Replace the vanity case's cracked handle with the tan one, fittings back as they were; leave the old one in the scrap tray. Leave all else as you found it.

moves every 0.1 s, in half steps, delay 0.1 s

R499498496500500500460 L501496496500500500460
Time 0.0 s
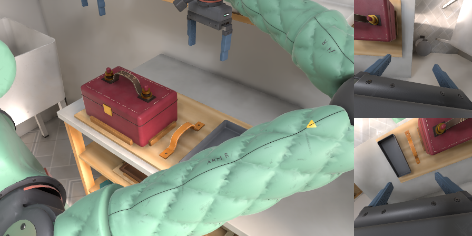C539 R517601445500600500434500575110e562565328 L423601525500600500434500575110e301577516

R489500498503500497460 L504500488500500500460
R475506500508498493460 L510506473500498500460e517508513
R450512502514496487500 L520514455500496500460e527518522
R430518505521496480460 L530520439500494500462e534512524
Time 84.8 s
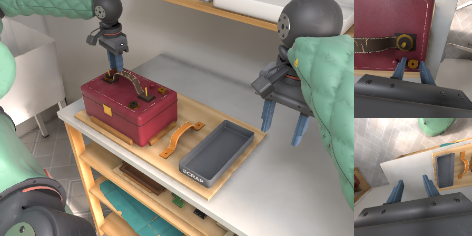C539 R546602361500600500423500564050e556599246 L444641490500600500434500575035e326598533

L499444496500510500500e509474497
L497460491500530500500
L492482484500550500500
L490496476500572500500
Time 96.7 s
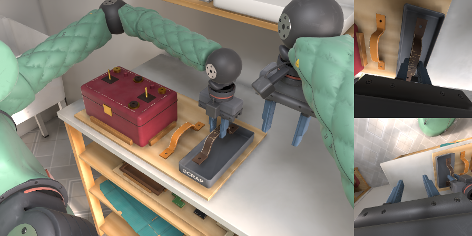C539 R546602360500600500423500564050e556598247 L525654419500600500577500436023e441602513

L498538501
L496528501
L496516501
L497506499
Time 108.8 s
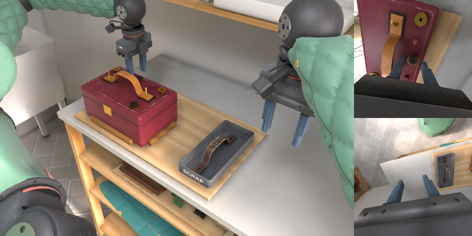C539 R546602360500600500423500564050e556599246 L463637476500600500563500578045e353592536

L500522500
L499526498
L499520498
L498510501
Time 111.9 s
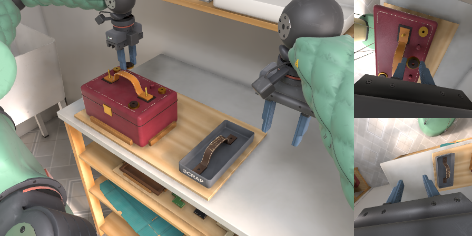C539 R546602360500600500423500564050e556599246 L455630477500600500563500578033e344591535

L433498502
L454504501
L473510501
L487508500
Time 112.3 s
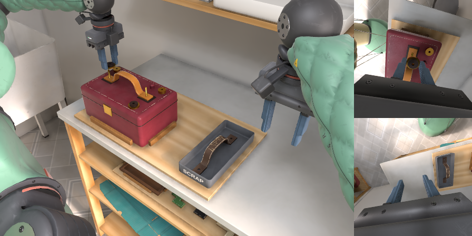C539 R546602360500600500423500564050e556599246 L441630477500600500563500578033e330595534

hold
hold
hold
L497500499
L497504499
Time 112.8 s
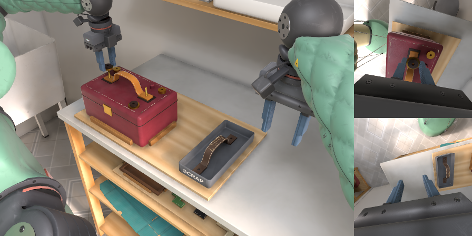C539 R546602361500600500423500564050e556599246 L439632477500600500563500578033e328596533

L498506501
L498508501
L497508499
L497508499e504496499
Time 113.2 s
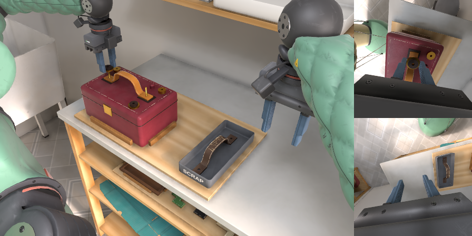C539 R546602360500600500423500564050e556599246 L439633478500600500563500578033e328597534

L497508499e504496499
L497506499e505506502
L498506501e508510504
L498508501e507504502
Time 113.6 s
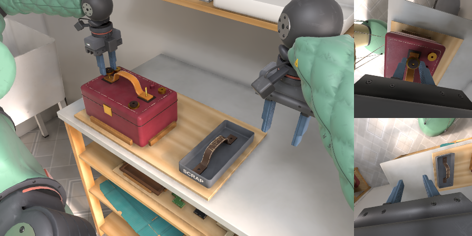C539 R546602360500600500423500564050e556599246 L439635477500600500563500578033e328597533

L497510499
L497508499
L497508499
L497508499
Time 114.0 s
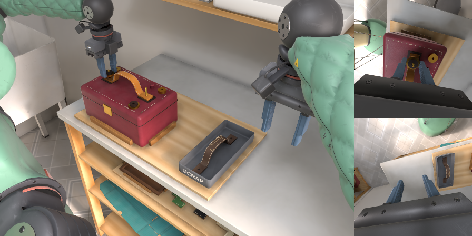C539 R546602360500600500423500564050e556599246 L439638477500600500562500578033e328598534

L497508499
L497508499
L497508499
L498508501
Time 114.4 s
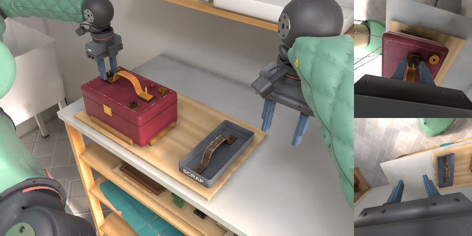C539 R546602360500600500423500564050e556599246 L439640477500600500562500578033e328599534

L498506501
L497498499
hold
hold
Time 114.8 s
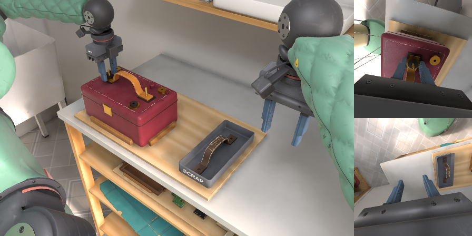C539 R546602360500600500423500564050e556599246 L439641477500600500562500578034e328600534

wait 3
L498498501500500500510
L498498501500500500509
hold
hold
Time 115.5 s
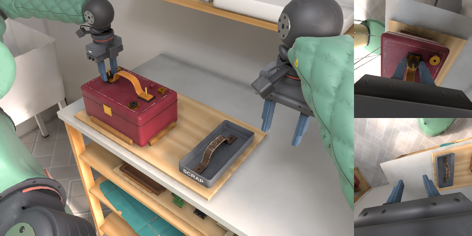C539 R546602360500600500423500564050e556599246 L439641477500600500563500578037e328600534

hold
L497482499
L497460499500500500493
L498448501500494500500
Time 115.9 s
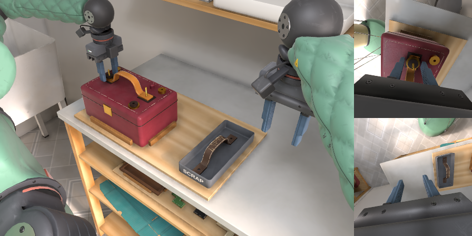C539 R546602361500600500423500564050e556599246 L439640478500600500562500578043e328599534

L499450503500484500500
L501464510500462500500
L503484516500436500500e501486497
L505496521500414500500e499486496
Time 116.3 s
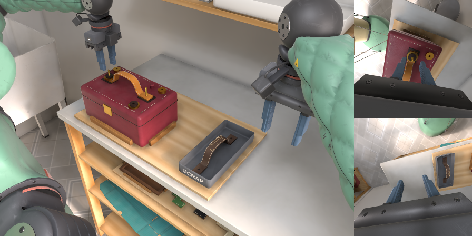C539 R546602360500600500423500564050e556599246 L440630478500600500551500586036e328596533

L507500525500400500500e499488496
L507500527502396499500
L505498528502394499500
L505496526500394500500e499492498
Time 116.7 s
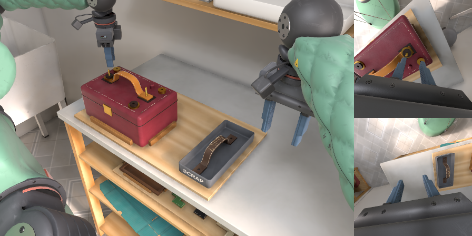C539 R546602360500600500423500564050e556599246 L442630484500600500484500599036e327593532

L507498525499396498500e499492498
L505504521500412500500e502494499
L503512516500434500500e503498501
L501524508502462499500
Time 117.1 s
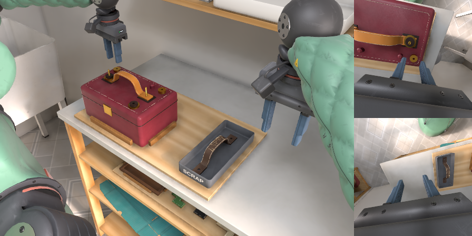C539 R546602360500600500423500564050e556599246 L443631489500600500422500562036e326592531

L499534503502484499500
L497528499500496500500
hold
hold
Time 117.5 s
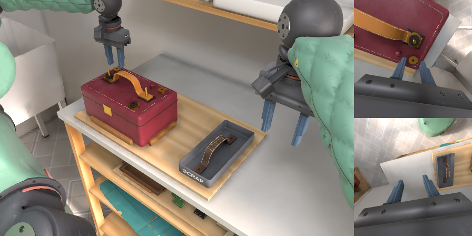C539 R546602361500600500423500564050e556599246 L444637490500600500412499548036e326593532

hold
L498508501
L496520501
L496522499
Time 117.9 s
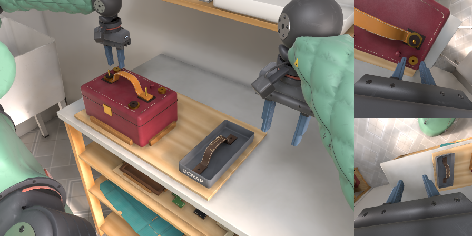C539 R546602360500600500423500564050e556599246 L444638490500600500412499548036e325594532

L497518499
L497510499
hold
hold
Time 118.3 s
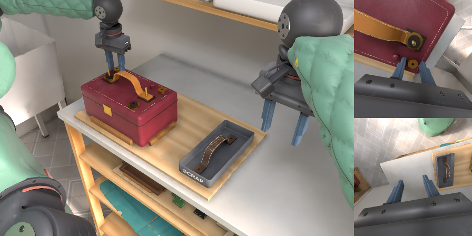C539 R546602361500600500423500564050e556599246 L444642490500600500412499548036e325596532

L498496501499500498464
hold
L497498499500500500500
hold
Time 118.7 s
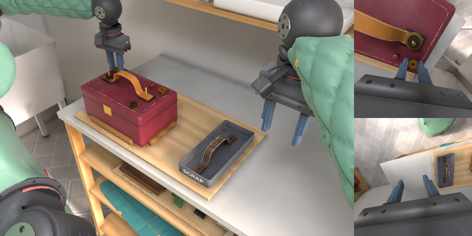C539 R546602360500600500423500564050e556599246 L443642490500600500412500548025e325596532

hold
hold
L497476499
L497454499500498500500
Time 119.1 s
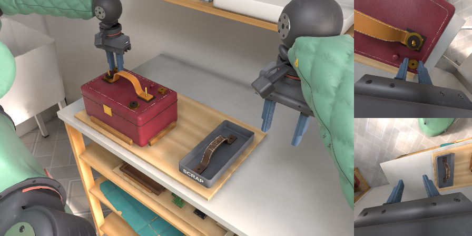C539 R546602361500600500423500564050e556599246 L443642490500600500412500548025e325596532

L498444494500486500500e507472495
L495448487500470500500
L493466479500450500500
L491486474500432500500
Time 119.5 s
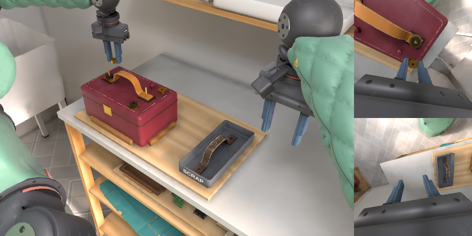C539 R546602360500600500423500564050e556599246 L443631489500600500406500533025e325591531

L490496470500422500500e505480496
L489498468500418500500
L487498469500420500500
L488498470499422498500
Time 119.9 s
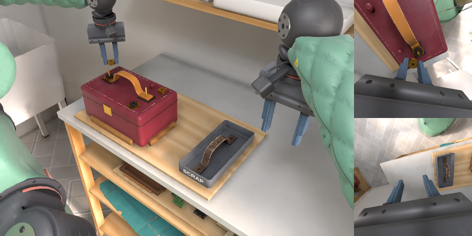C539 R546602360500600500423500564050e556599246 L441631482500600500403500477025e325587530

L491498474499436498500e503486497
L493498481500454500500e508484497
L495498491500476500500e506490498
Le504498501
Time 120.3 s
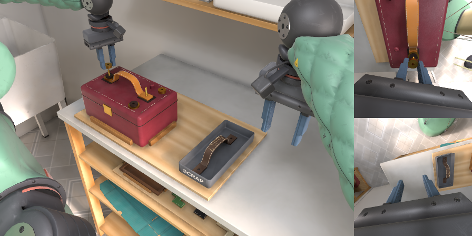C539 R546602360500600500423500564050e556599246 L440631478500600500421500439025e325584529

hold
hold
L497498499500500500500
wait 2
L498500501
L498504501
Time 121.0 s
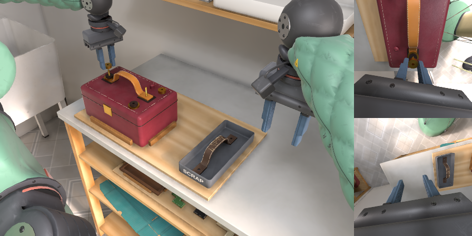C539 R546602360500600500423500564050e556599246 L440631477500600500422500438025e325584529

L496508501
L496508499
L497508499
L497508499
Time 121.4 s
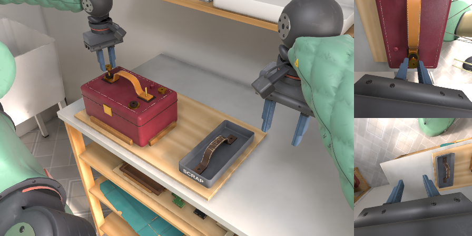C539 R546602360500600500423500564050e556599246 L439633478500600500421500438025e325585529

L498508501
L498508501
L498508501
L497508499
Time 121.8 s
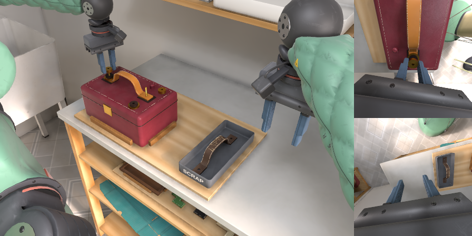C539 R546602360500600500423500564050e556599246 L440635478500600500421500438025e325586529

L497508499
L497506499
hold
L497498499
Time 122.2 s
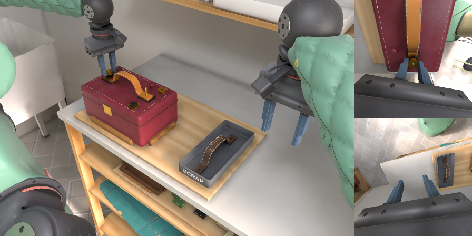C539 R546602360500600500423500564050e556599246 L440637478500600500421500438025e325587530

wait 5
L498500501500546500500
L498500501500592500500
L498502501500612500500e509516507
L498502501500612500500
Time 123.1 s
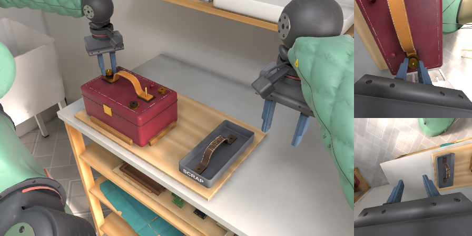C539 R546602360500600500423500564050e556599246 L440637478500600500406500467025e325589531

L498502501500612500500
L498502501500612500500e511516507
L498502501500612500500
L498502501500612500500
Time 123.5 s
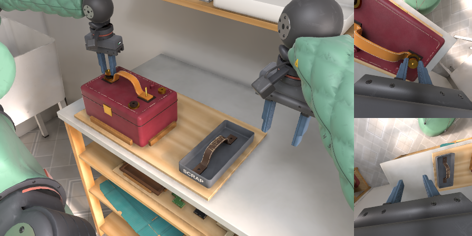C539 R546602360500600500423500564050e556599246 L440637478500600500412500547025e326592532

L498502501500614500500e509516507
L498502501500614500500
L498502501500614500500e510512505
L498502501500614500500
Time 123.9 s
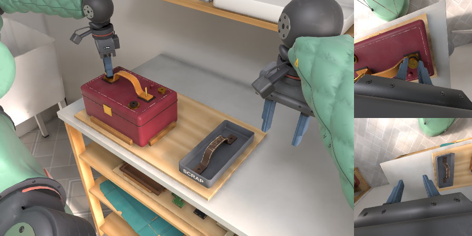C539 R546602360500600500423500564050e556599246 L440637478500600500475500597025e327595533

L498502501502612499500
L498502501500614500500e509516507
L498500501500612500500
L498500501502612499500
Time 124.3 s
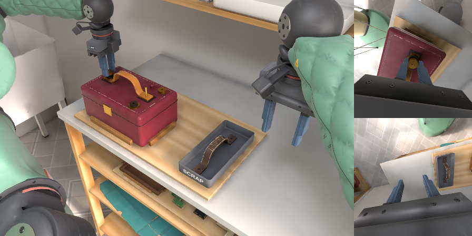C539 R546602360500600500423500564050e556599246 L440637478500600500555500583025e328598534

L498502501500612500500e508514506
L498502501500610500500
L498502501502612499500
L498500501500614500500e508514506
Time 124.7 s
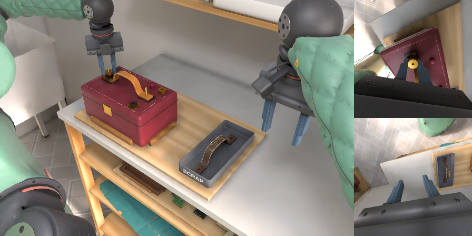C539 R546602360500600500423500564050e556599246 L440637478500600500599500517025e329601534

L498500501500614500500
L498500501500612500500
L498500501500612500500e508516506
L498502501500614500500
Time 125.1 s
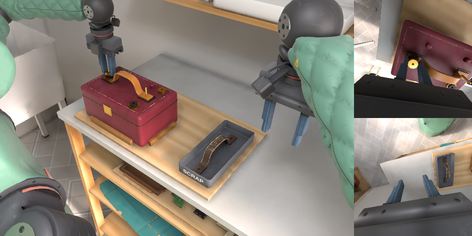C539 R546602360500600500423500564050e556599246 L440637478500600500578500438025e330604535

L498502501500610500510e508516506
L498502501500578500507
hold
hold
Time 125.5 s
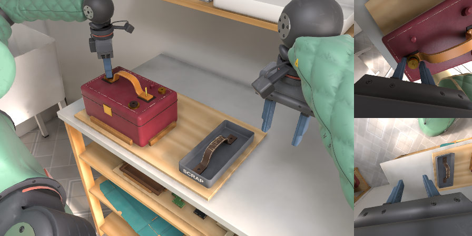C539 R546602361500600500423500564050e556599246 L440638478499600500517500401035e331606536

hold
L497496499499464498500
L497496499499418498500e501492497
L497498499500394500500
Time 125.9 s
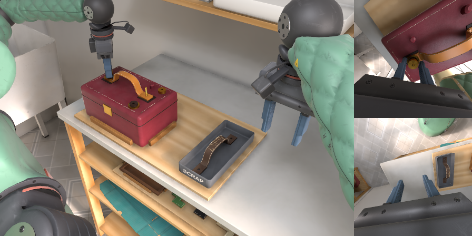C539 R546602360500600500423500564050e556599246 L440638478500600500525500403032e331606536

L497498499500388500500e501486497
L498498501500388500500
L498496501500388500500e503486497
L497496499500390500500
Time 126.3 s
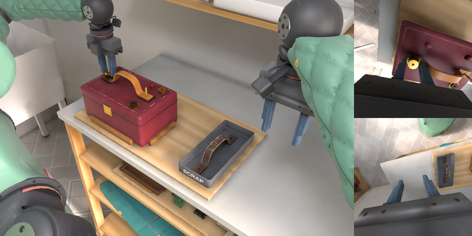C539 R546602360500600500423500564050e556599246 L439637478500600500587500451032e329603535

L497498499500388500500e501486497
L497498499500388500500
L497498499500386500500e501486497
L497498499500386500500
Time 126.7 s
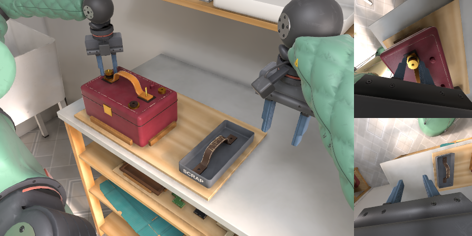C539 R546602360500600500423500564050e556599246 L439637478500600500595500531032e329600534

L497496499500388500500e501486497
L498498501500388500500
L498498501500390500500e501482496
L497498499500388500500
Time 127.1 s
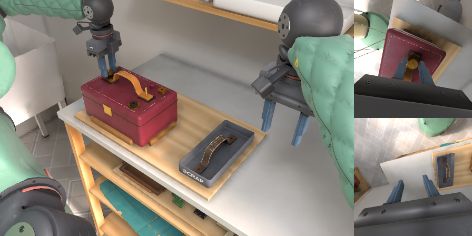C539 R546602360500600500423500564050e556599246 L439637478500600500541500591032e328597533

L497496499502388499500
L497498499500388500500e503486497
L497498499499388498500
L498496501500388500500
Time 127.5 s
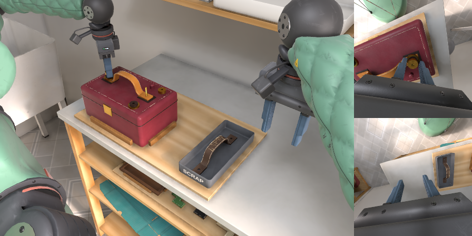C539 R546602360500600500423500564050e556599246 L439637478500600500460500592032e327594532

L498496501500388500500e503486497
L499498498500390500500
L497498499499388498500e498484494
L497498499500386500500
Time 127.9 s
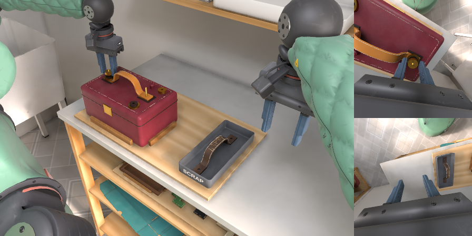C539 R546602361500600500423500564050e556599246 L440637478500600500406500533032e326591531

L497496499500384500500
L497498499500386500468e503486497
L498498501502418499500
L498498501502460499500
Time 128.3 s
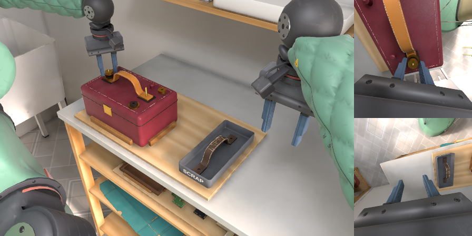C539 R546602360500600500423500564050e556599246 L440637478500600500412500453032e325588530

hold
hold
L497498499500530500500
L497498499500574500500e508510506
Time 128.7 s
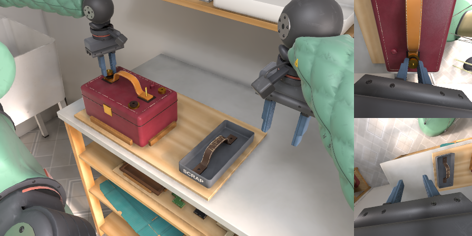C539 R546602360500600500423500564050e556599246 L440637478500600500422500438023e325587530

L497498499500604500500
L497498499500616500500e507518508
L497498499498616501500
L497498499498614501500e508512506
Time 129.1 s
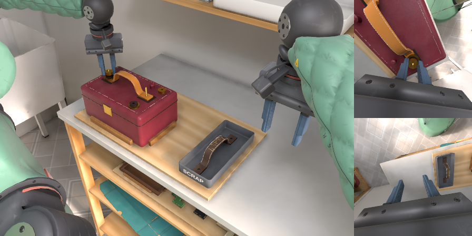C539 R546602361500600500423500564050e556599246 L440637478500600501400500501023e326590531

L498498501500614500500
L498498501500616500500
L498498501500614500500e511516507
L497498499500614500500
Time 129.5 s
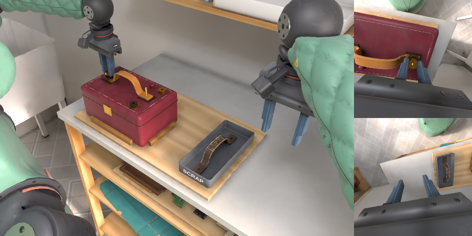C539 R546602360500600500423500564050e556599246 L440637478500600500434500575023e327593532

L497498499500616500500
L497498499500614500500e510512505
L497498499500614500500
L497498499500614500500
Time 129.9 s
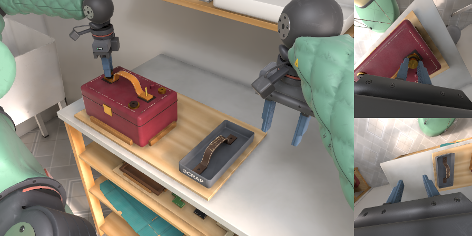C539 R546602361500600500423500564050e556599246 L440637478500600500512500599023e327596533

L497498499500616500500e511516507
L497498499500612500500
L497498499500614500500e510512505
L497498499500616500500
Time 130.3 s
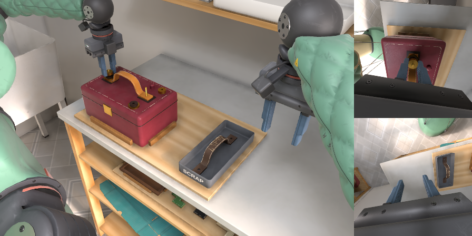C539 R546602361500600500423500564050e556599246 L440637478500600500581500558023e328599534

L497498499500614500500
L497498499500616500500e510514505
L497498499500616500500
L497498499500616500500e508516506
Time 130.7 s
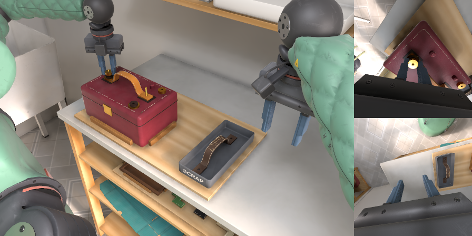C539 R546602361500600500423500564050e556599246 L440637478500600500597500477023e329602535

L497498499500614500500
L497498499500616500500e508514506
L497498499500614500500
L497498499500614500500e510516505
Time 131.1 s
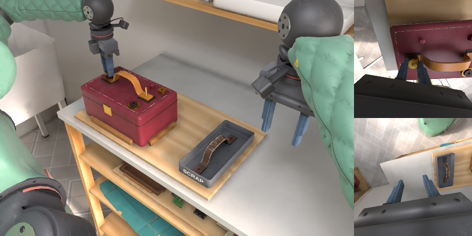C539 R546602361500600500423500564050e556599246 L440637478500600500547500412023e330605536

L497498499500614500500
L497498499500596500510e508512504
L497498499500554500509
hold
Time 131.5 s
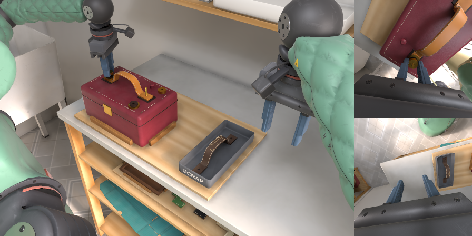C539 R546602361500600500423500564050e556599246 L440637478500600500470500405026e331608536

hold
hold
hold
L498496501500454500500
L498496501500406500500e504490499
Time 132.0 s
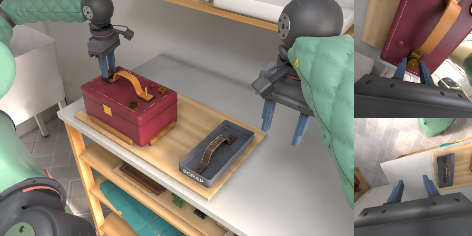C539 R546602360500600500423500564050e556599246 L440637477500600500463500407032e331608536

L497498499500386500500
L497498499500386500500e501486497
L497498499500386500500
L498498501500386500500e499488498
